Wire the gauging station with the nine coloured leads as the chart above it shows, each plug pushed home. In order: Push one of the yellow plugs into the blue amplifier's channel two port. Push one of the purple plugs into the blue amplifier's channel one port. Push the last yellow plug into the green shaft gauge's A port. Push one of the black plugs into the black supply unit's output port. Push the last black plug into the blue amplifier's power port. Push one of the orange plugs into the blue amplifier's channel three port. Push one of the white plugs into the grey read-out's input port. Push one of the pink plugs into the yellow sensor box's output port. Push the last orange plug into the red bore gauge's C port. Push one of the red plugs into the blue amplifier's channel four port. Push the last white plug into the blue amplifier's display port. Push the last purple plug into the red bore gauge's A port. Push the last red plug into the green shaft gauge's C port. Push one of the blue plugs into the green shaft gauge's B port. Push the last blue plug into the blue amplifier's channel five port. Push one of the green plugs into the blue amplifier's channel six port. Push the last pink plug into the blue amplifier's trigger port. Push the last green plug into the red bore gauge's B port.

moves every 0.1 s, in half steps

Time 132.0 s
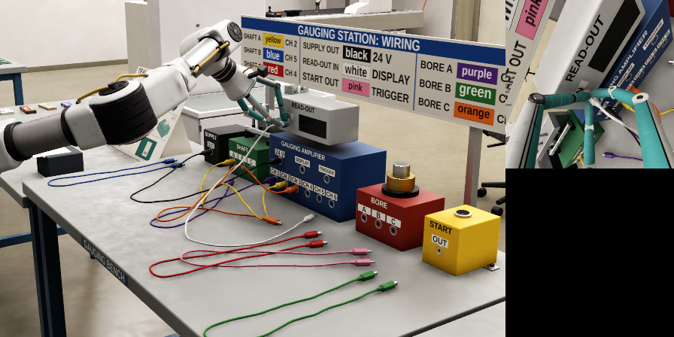C517 R514601684564565541445576465007t500494697i511505699m489506699e437570572

Rt500499499i501501499m499501499
R494500500497500501500t500498499i501501499m499501499
Rt500497500i502502500m498502500
Rt500487502i508506501m492506501
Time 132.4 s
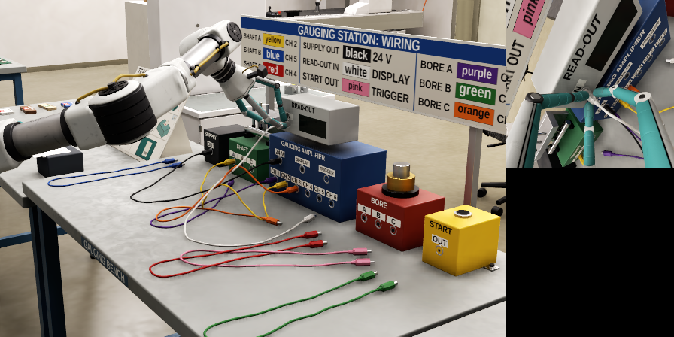C517 R514602683563566541444575464012t500492696i513506699m486507698e437570572

R497498501t500482503i511508501m489507501
Rt500485502m492505500
Rt500492501m496503500
Rt500492501
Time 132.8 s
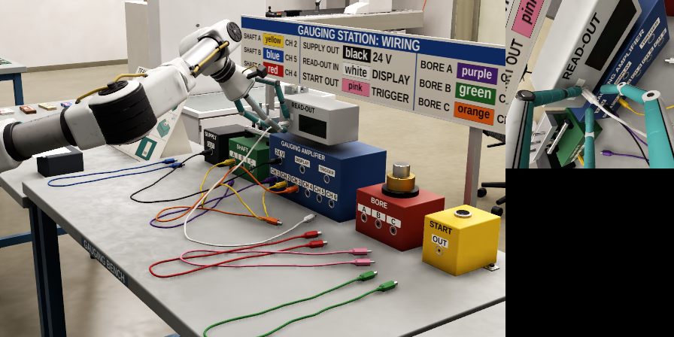C517 R513602683563567540444575464038t500478698i524514700m476514699e437570572

Rt500491502
Rt500490502
R497494501t500489502
R494488500t500488502
R491478497t500487503
R480464489500502500500t500488503
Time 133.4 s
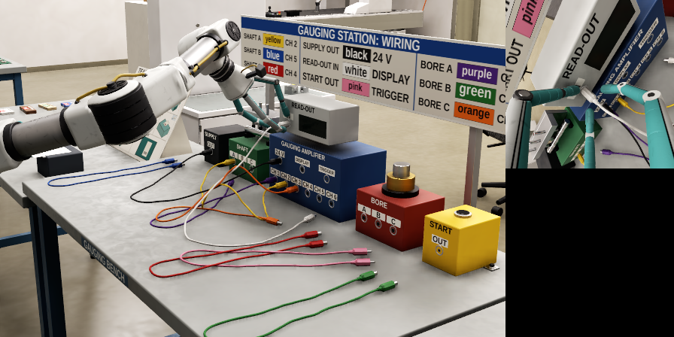C517 R513601683563567540444575464041t500475698i524514700m476514699e437570572

R470448482499508502500t500489502
R462446462498514506500
R456456435497518508500t500501500
R464484412497522509500t500507499
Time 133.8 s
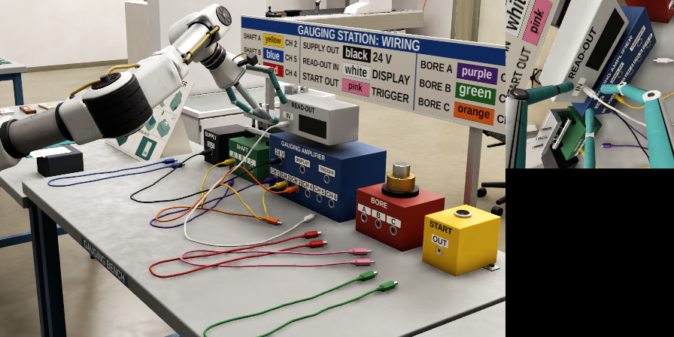C517 R508594677564568536441573467048t500464701i524514700m476514699e435566569

R475516397496524511500t500508499
R487546399496524511500
R496570404496524511500e487526439
R500582411496524511500e489532446
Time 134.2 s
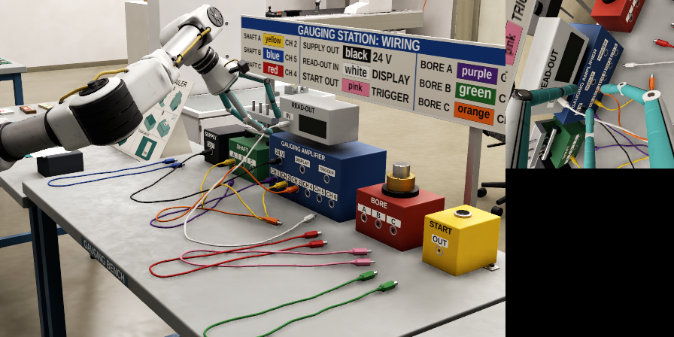C517 R505598662564572528434570473043t500471700i524514700m476514699e432568559

R503588415496524511500e489530452
R504590417496524511500
R507592416496524511500
R509590417496526511500
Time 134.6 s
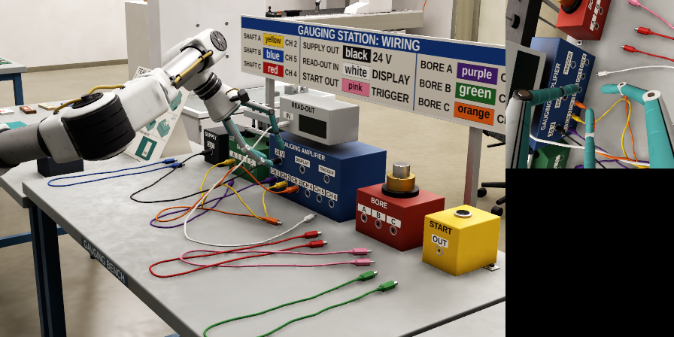C517 R506613648562576519426565481043t500471700i524514700m476514699e430572551

R511590417496526511500
R520584429496524511500
R530574447496524511500
R533558469497522509500
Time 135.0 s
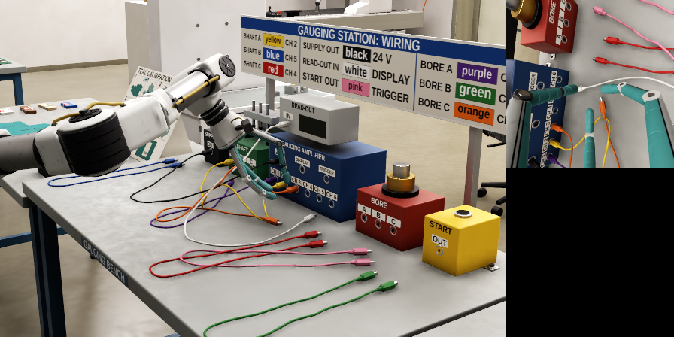C517 R509629633559581508420559492043t500471700i524514700m476514699e429578547

R527538488496520507500
R517520499496514505500
hold
hold
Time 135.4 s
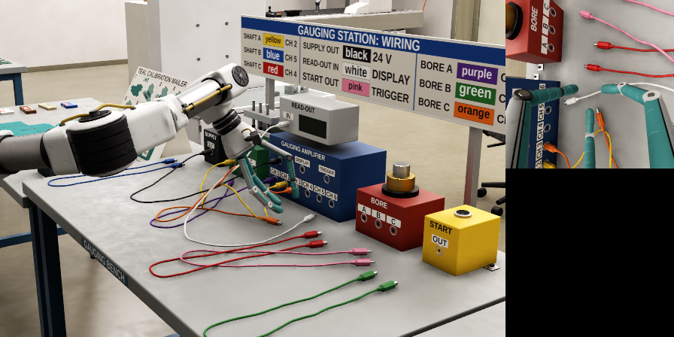C517 R513635631556583501417556498043t500471700i524514700m476514699e432579551

hold
hold
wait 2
B501496500
B503485500
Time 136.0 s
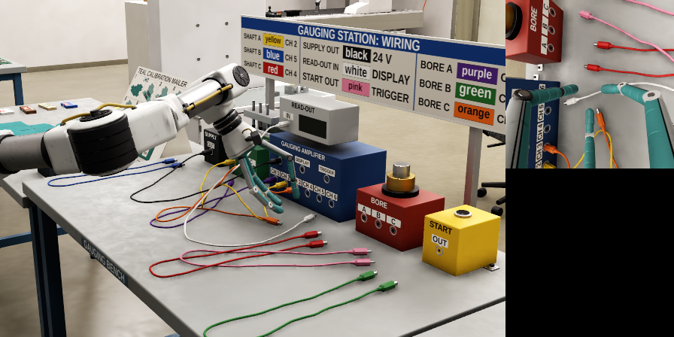C517 R513635631556583500417556498043t500471700i524514700m476514699e432579551

R499498497 B505470500
B507455501
B509445501
B510440501
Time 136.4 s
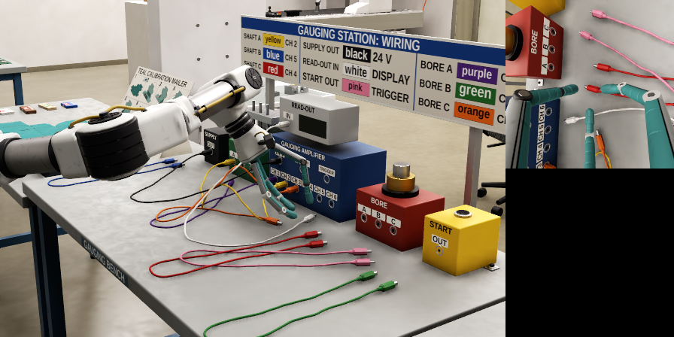C517 R522634618556583500417556498043t500471700i524514700m476514699e441579536

B510440500
B510445501
B508454501
B506466500
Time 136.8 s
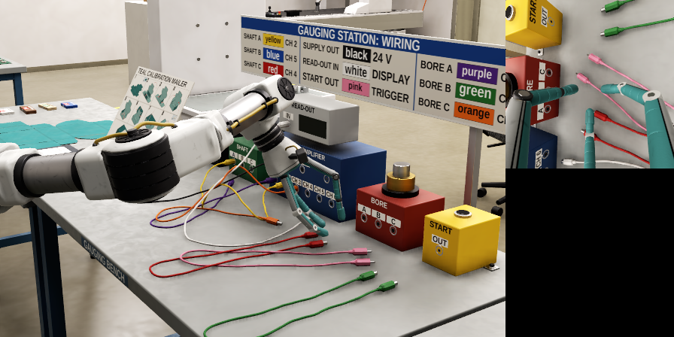C517 R536635596556583501417556499043t500471700i524514700m476514699e454579518

B503480500
hold
hold
hold
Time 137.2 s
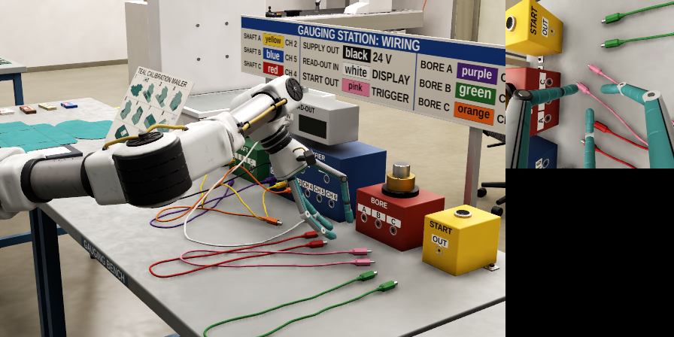C517 R538635594556583501417556498043t500471700i524514700m476514699e457578515

hold
hold
hold
hold
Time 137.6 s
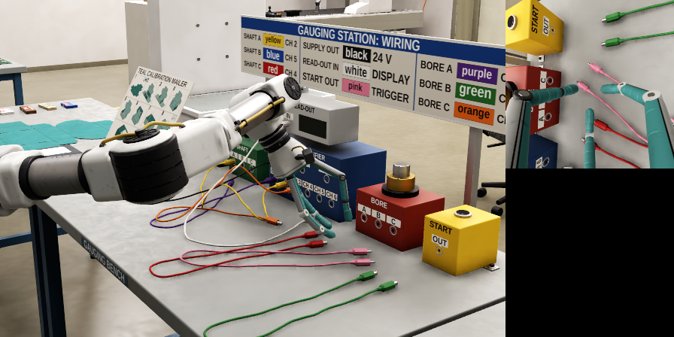C517 R538635594556583501417556498043t500471700i524514700m476514699e457579514

hold
hold
hold
R508502507
R518508515
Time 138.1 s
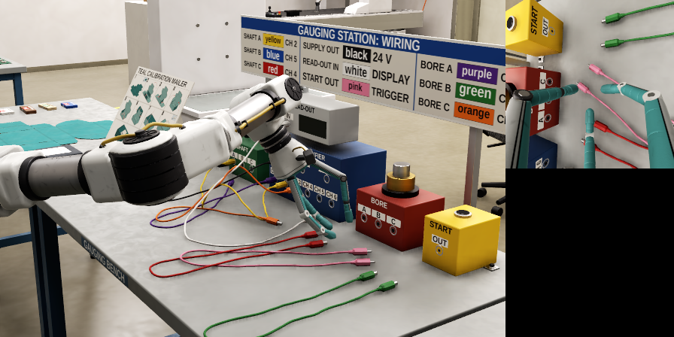C517 R538635594556583501417556498043t500471700i524514700m476514699e457579514

R529518520
R530524523501500498500
R524522516
R517516512
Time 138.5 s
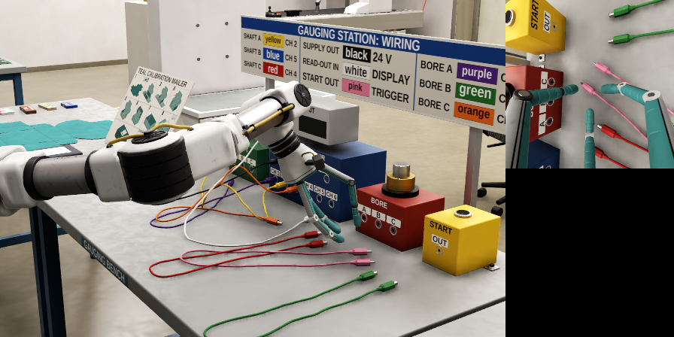C517 R543638597556583501417556498043t500471700i524514700m476514699e459580518

R508508507
R503504505
hold
hold
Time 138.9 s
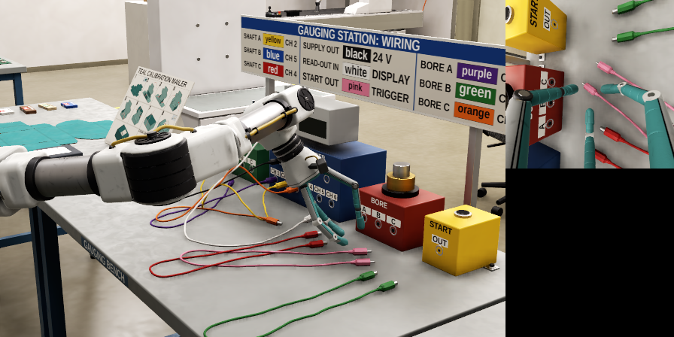C517 R545640598556583501417556498043t500471700i524514700m476514699e460581519

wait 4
R498496499
hold
hold
R506512500t500506500i496497500m504498501
R516528501500498500500
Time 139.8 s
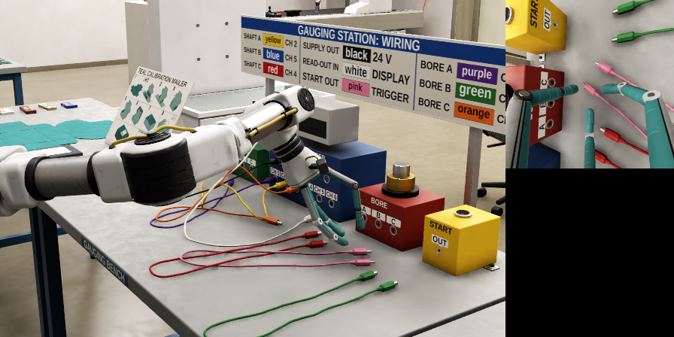C517 R545640597557582501418557498041t500473700i523513700m477514699e460581519

R523542501500496500500t500506500i496497500m504497500
R523544499501494498500t500506500i495498500m505497500
R517538499t500506500i495498500m505497500
R509528499t500506500i495498500m505497500
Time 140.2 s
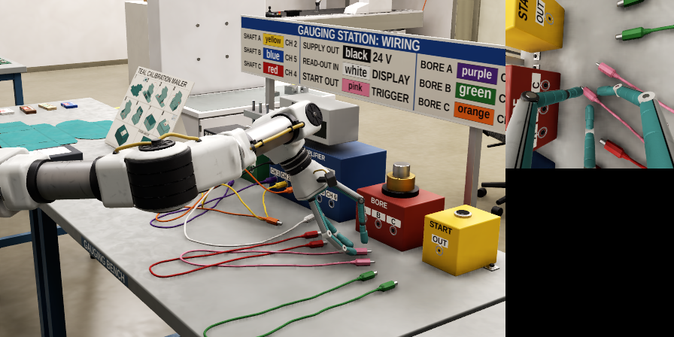C517 R549646598556583502418557497027t500481700i518510700m482510700e460584520

R502520501t500506500i496497500m505497500
R499512502t500506500i496497500m505497500
R497510501t500502499i496499500m505498500
Rt500501499i496499500m500501500
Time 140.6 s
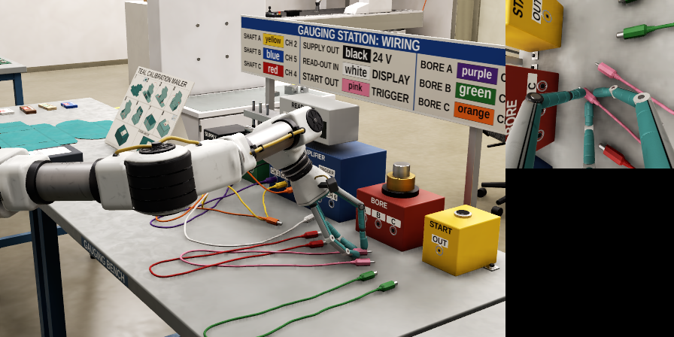C517 R550649598557582503418558497015t500486700i512506699m487506700e461586520

Rt500502499i499501500m502501499
Rt500509498i494498498m508498498
Rt500510497i492498497m510497497
Ri492497497
R498498499m509496497
R498488499
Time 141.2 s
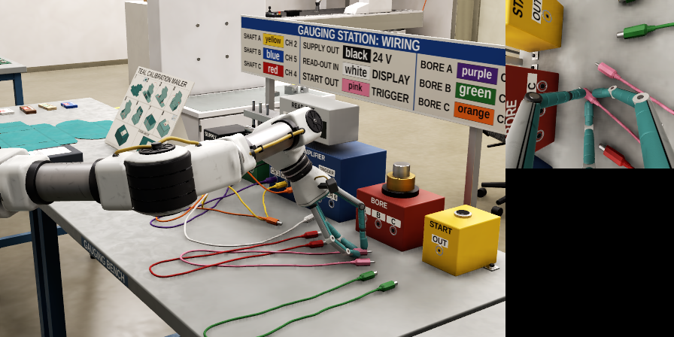C517 R550649598558582503418558497013t500486699i511505699m488505699e461586520

R498472499
R496456501
R496444501t500504499i489495496m512494496
R495444503t500504499i487495495m514494495e498476506
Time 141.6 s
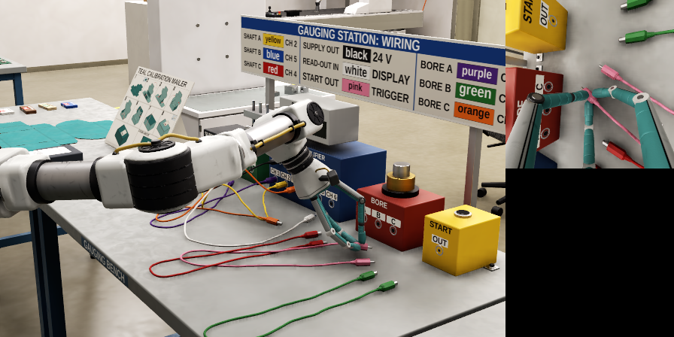C517 R550644597557582503418557496009t500491698i511505699m489505699e460584520

R497460501t500505499i486494495m515493494
Rt500506498i484494494m516493494
Rt500507498i483494494m518493493
Rt500508497i481493493m520492492
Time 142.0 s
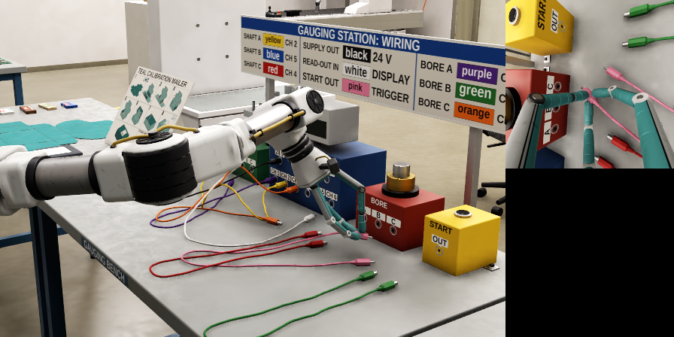C517 R550640597557582503418557496008t500492698i511504699m489504699e460581520

hold
hold
R501486484499494497500t500507498i480494492m521493492
R508476465500486494500
R517468436503476492500
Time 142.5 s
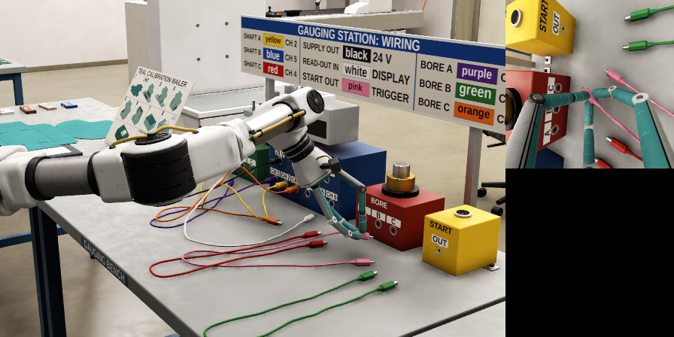C517 R550639597557582503418557495007t500493698i510505699m489504699e459581518

R525468418504468489500t500506498i481495492m520494492
R537480403504464489500
R545492395504462487500
R554506396504462487500i480495492m521495492
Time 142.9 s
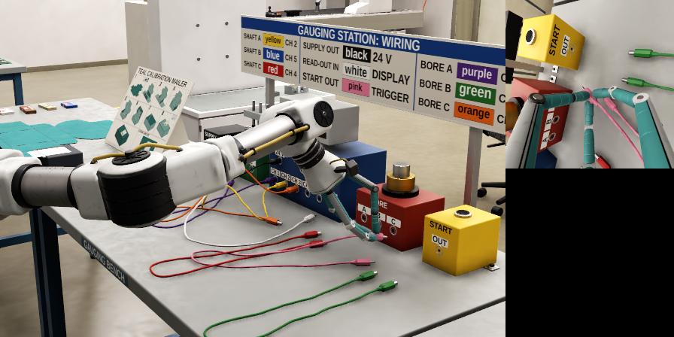C517 R555635584560579515423562482007t500493698i510505699m489505699e453585504

R560518402504460487500
R567526425504460487500t500505499
R573528451505462485500
R568518480505468485500t500504499
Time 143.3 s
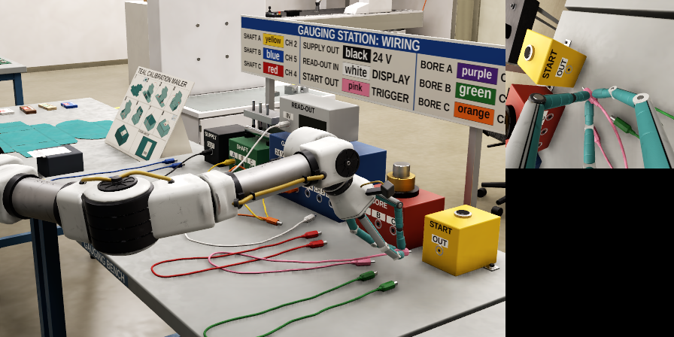C517 R567638570560574532434568467007t500493698i510506699m489505699e449593498

R553508499504474487500m521495492
R533498509503482491500
R518496510
Rt500503499i480495492
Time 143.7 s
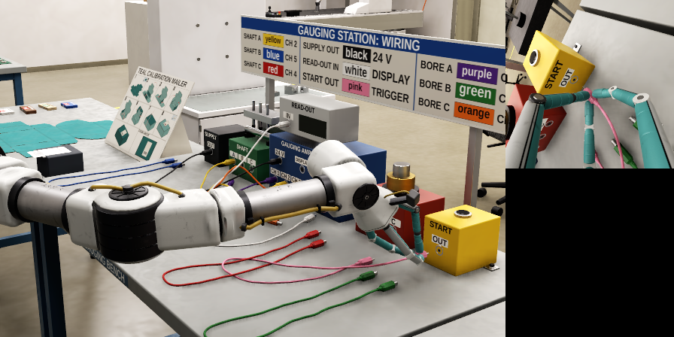C517 R575640570559570541442572461007t500493698i510506699m489505699e451596501

Rm522496492
Ri479496492
R497496503
hold
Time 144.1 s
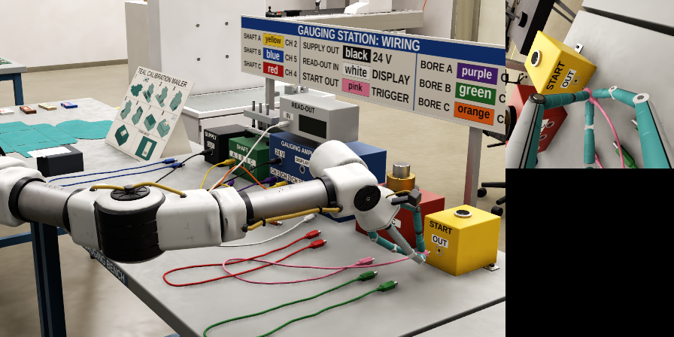C517 R575639571559569541443572461008t500493698i510506699m489506699e452596501

Rt500502499
hold
hold
R499498504501502496500
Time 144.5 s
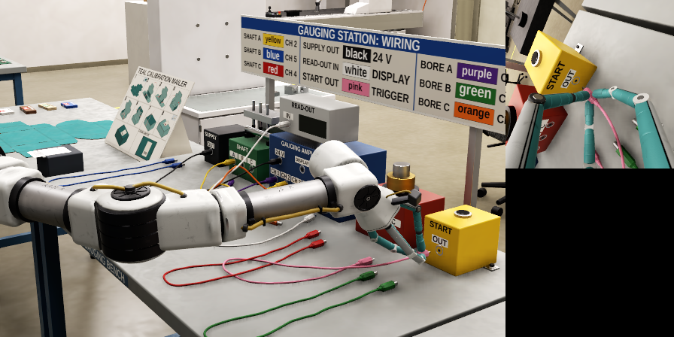C517 R575639571559569541443572461008t500493698i510506699m489506699e452596501

R502498507502502494500
R506498508504504493500
R511498512504502493500
R517502518504502495500m523496491
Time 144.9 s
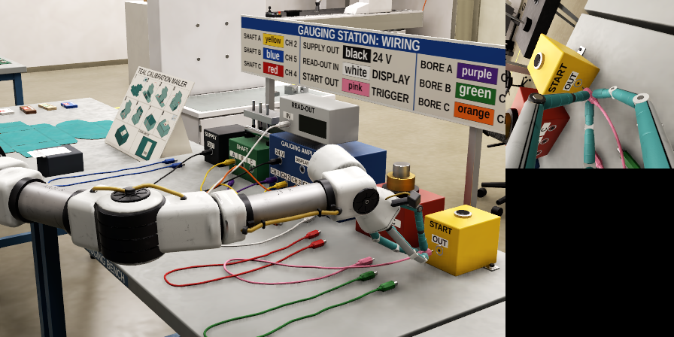C517 R577640572562566542445575463008t500493698i510506699m489506699e452597501

R524506523
R520506521
R514502515
R507498511
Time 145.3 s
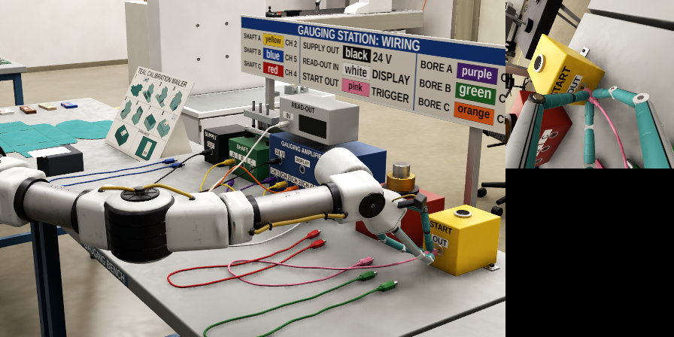C517 R580641575563566542445575464008t500493698i510506699m489506699e454598505

R504494508
R504494508m522495491
R504494508
Rt500502500
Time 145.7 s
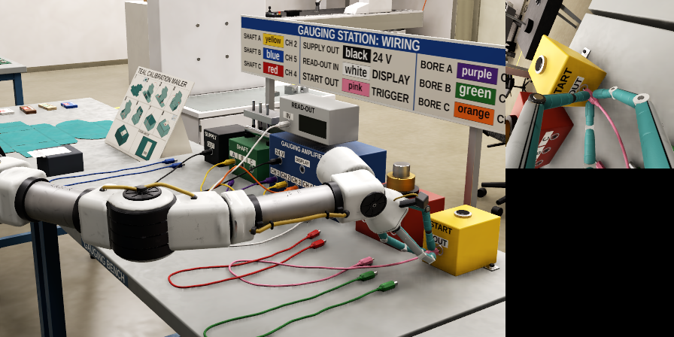C517 R581641576563566542445575464008t500494697i510507699m489506699e455598506

hold
hold
hold
R502494507t500503499i476492490m526493490
R504494508i475492489m526493489
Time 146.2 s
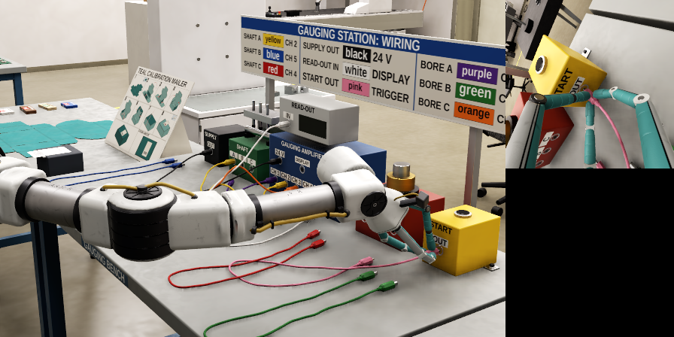C517 R582641576563566542445575464008t500495697i510507699m489507699e455598507

R505494510i476493490
Ri475493490e508498513
R503494509
hold
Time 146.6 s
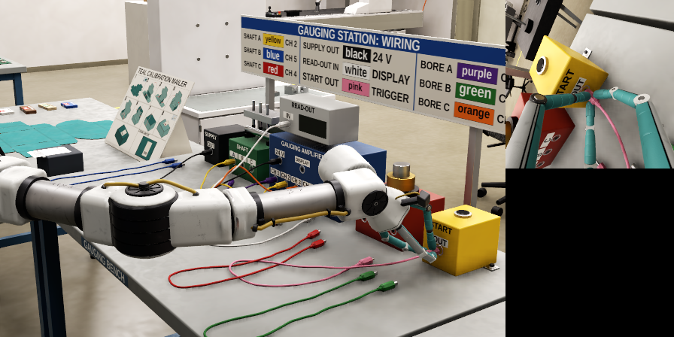C517 R582640576563566542445575464008t500495697i510508699m489507699e456597508

R504496508m527493489
hold
hold
hold
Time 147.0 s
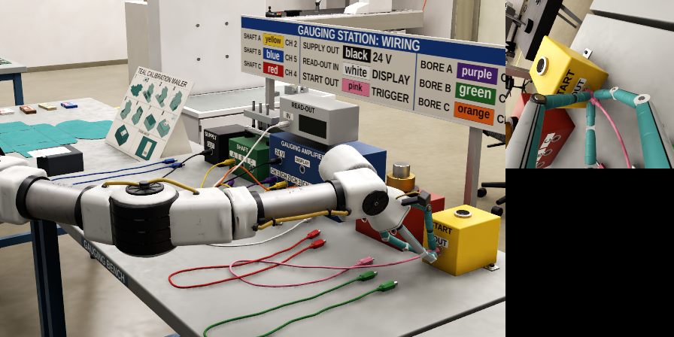C517 R582640576563566542445575464008t500496697i510508699m489508699e456597508

R500496506t500501500i487496496m514496496
R498498506t500499500i499500500m500499500
R495502503i501500500m499500500
R492504499498502499500t500498500i501500500m499500500
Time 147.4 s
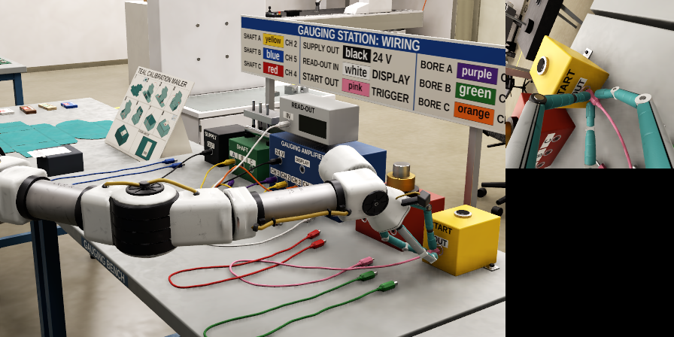C517 R582640577563566542445575464011t500495697i512509699m488509700e456597508

R489506496t500497500i501501499m499501499
R489506494497502501500t500497500i501502500m498502500
R491504495t500490501i505503500m496503500
Rt500489502i505501501m496501501
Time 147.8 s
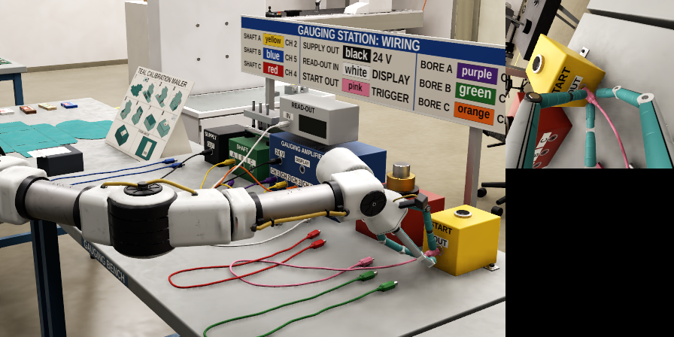C517 R581642576563566540444575464022t500486698i515511699m485511699e455597507

Rt500489502i503499500m498500500
Rt500495501i500498500m500499500
Rt500500501
Rt500502500m500499500
Rt500502500
hold
R495494503
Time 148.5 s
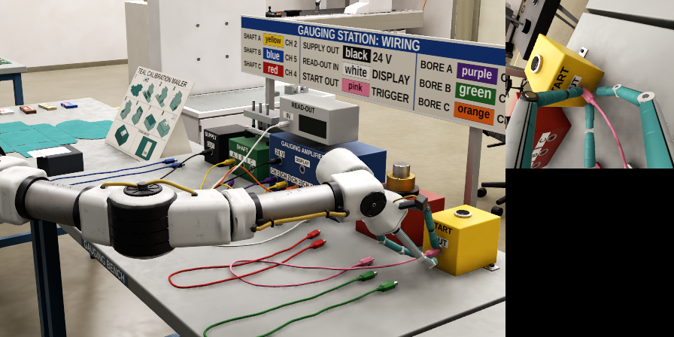C517 R581642576563567540444575464026t500481700i517510699m483510699e455597506

hold
hold
hold
R499496504t500503500i499499500m502499500
R499498502t500505500i497498500m504498500
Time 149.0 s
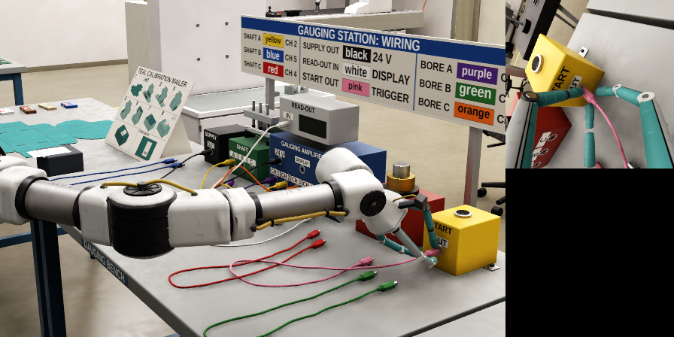C517 R581642576563566540444575464023t500483700i516509699m484509699e455597506

Rt500505500m504498500
R499498502t500505500i497498500m504498500
Rt500500499i497498501m504498500
Rt500499500i497498501m500499500
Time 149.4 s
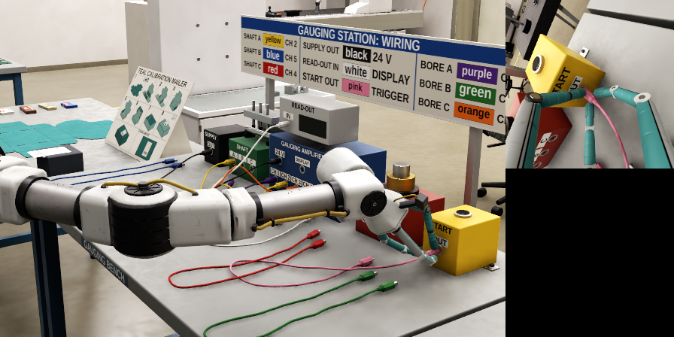C517 R582642576563566540444575464016t500486699i513507700m488507700e455597507

Rt500499500i496498500
R497496501t500503499i495498498m505497498
R497492501t500512496i487493494m516492494
R499490504t500516494i481490491m522489491
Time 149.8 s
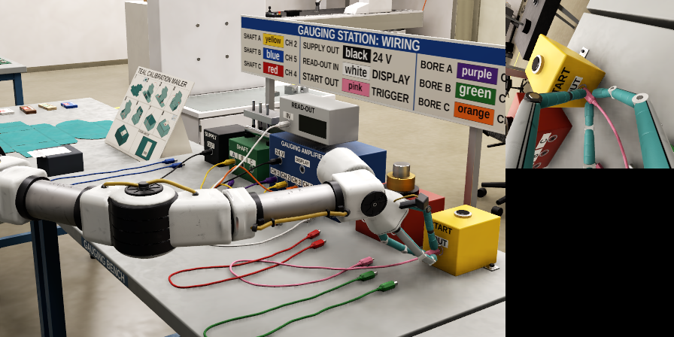C517 R582642576563566540444575464012t500488698i510505699m488506699e455597507

R499490502
Rt500511496i481490492m521489491
hold
Rt500510497i479490491m523488490
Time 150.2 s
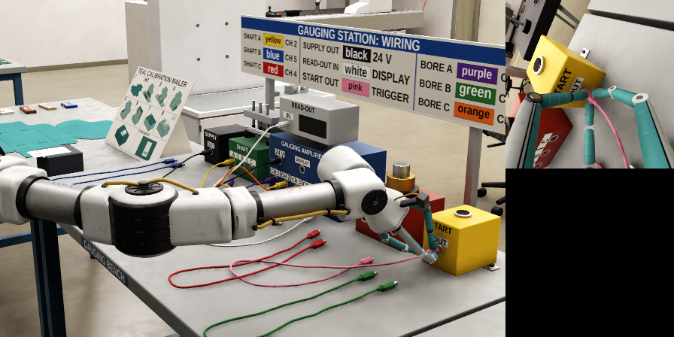C517 R582641576563567540444575464009t500491697i510505699m489506699e455597507

Rt500512496i476488489m525487489
Rt500514495i474487488m528486487
Rt500520492i466483483m535482482
R499496504t500521491i465483481m536481480
